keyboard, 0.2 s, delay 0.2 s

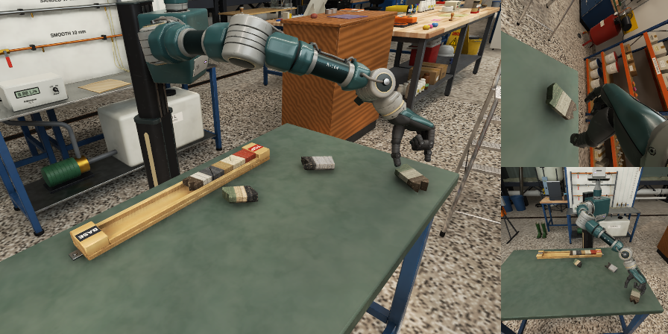R 405 419 764, 9 93 -37, 97 0 24, 49, tips 15 3 124, 15 90 125, 6 44 74, -10 40 66, -22 39 59. Base. Camera 504, -1 49 87, 100 3 0

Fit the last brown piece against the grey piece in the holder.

> d5 f17 w8
